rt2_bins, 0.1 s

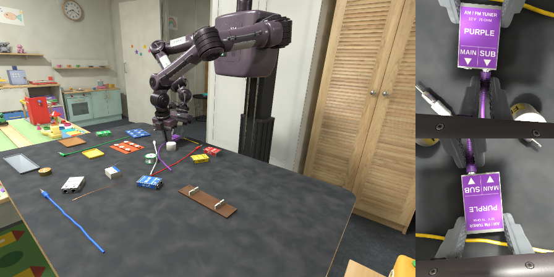R 336 -130 18, 31 14 -94, 40 -92 0, 44. L 410 -86 19, -20 -8 -98, -39 92 1, 11. Base. Camera 863 862 402, -56 -76 -33, -81 58 3

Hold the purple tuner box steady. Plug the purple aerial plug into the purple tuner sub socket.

0 128 128 128 128 127 128 175 127 128 128 128 128 128 255 128 128 128
